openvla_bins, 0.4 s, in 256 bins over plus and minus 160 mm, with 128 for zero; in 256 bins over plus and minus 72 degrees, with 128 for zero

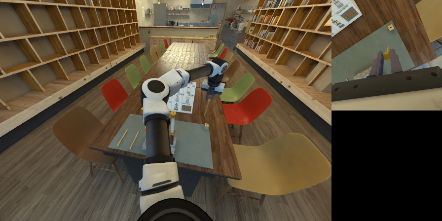R 272 -73 717, 12 61 79, 87 31 -37, 17. Base. Head 10 40. Camera 1474, 0 -77 -64

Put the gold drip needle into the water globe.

89 99 72 128 128 128 1 128 128 128 128 128
